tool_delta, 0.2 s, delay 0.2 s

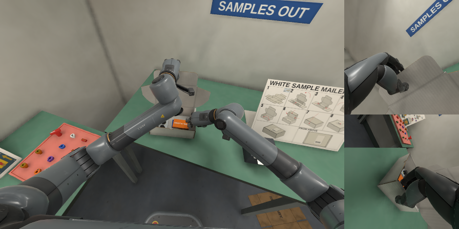R 119 579 416, -2 91 41, -99 -6 9, 21, tips 17 29 124, 25 66 124, 6 65 124, -13 40 67. L 14 360 537, 7 78 63, -9 63 -77, 30, tips 17 -24 124, 26 -71 124, 6 -70 125, -13 -41 67. Base. Head 3 50. Camera 648, 0 77 64, 100 0 0

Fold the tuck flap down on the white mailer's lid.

R500500500500500500486t500508500i500493500m500492500r500500500 L500507501534500500487t500493500i500507500m500508500r500500500 B500500500
